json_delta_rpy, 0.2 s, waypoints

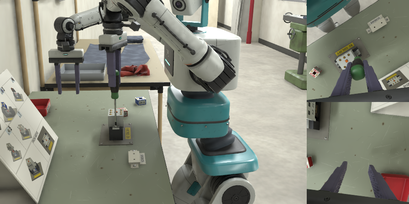R 514 -213 131, 0 0 -100, 100 -3 0, 58. L 331 -3 219, 0 0 -100, 41 91 0, 29. Base. Camera 332 1204 538, -11 -94 -31, -99 11 1

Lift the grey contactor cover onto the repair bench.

{"right": {"position": {"x": 0.4, "y": 0.3, "z": -0.1}}, "left": {"position": {"x": 0.0, "y": 0.0, "z": -2.0}, "rotation": {"roll": -0.4, "pitch": -0.3, "yaw": 26.5}, "grip": 0.15}, "base": {"forward": 0.1, "left": 0.0, "turn_left": 0.0}}
